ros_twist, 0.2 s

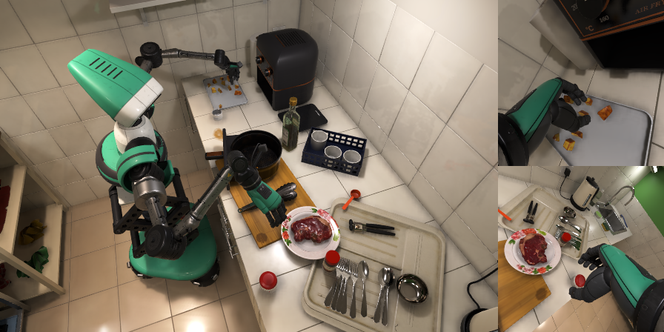R 391 -532 262, -1 0 -100, 55 -84 -1, 54, tips 15 12 124, 21 81 126, 4 81 126, -12 82 122, -27 84 109. L 593 416 87, -1 0 -100, -71 -70 1, 28, tips 15 -25 125, 25 -68 126, 7 -69 126, -10 -40 66, -21 -39 59. Base. Camera 170 -998 1123, 20 60 -77, 93 -36 -4

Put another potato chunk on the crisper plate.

right_twist: {linear: {x: 0.000, y: 0.000, z: 0.000}, angular: {x: 0.00, y: 0.00, z: 0.00}}
right_gripper: {position: 0.054}
right_thumb: {thumb_x: 0.000, thumb_y: 0.000, thumb_z: 0.000}
right_index: {index_x: 0.000, index_y: 0.000, index_z: 0.000}
right_middle: {middle_x: 0.000, middle_y: 0.000, middle_z: 0.000}
right_ring: {ring_x: 0.000, ring_y: 0.000, ring_z: 0.000}
right_little: {little_x: 0.000, little_y: 0.000, little_z: 0.000}
left_twist: {linear: {x: -0.049, y: 0.099, z: -0.006}, angular: {x: -0.01, y: -0.03, z: -0.66}}
left_gripper: {position: 0.039}
left_thumb: {thumb_x: 0.000, thumb_y: 0.000, thumb_z: 0.000}
left_index: {index_x: -0.002, index_y: -0.005, index_z: -0.003}
left_middle: {middle_x: 0.000, middle_y: 0.000, middle_z: 0.000}
left_ring: {ring_x: 0.000, ring_y: 0.000, ring_z: 0.000}
left_little: {little_x: 0.000, little_y: 0.000, little_z: 0.000}
cmd_vel: {linear: {x: 0.000, y: 0.000}, angular: {z: 0.00}}
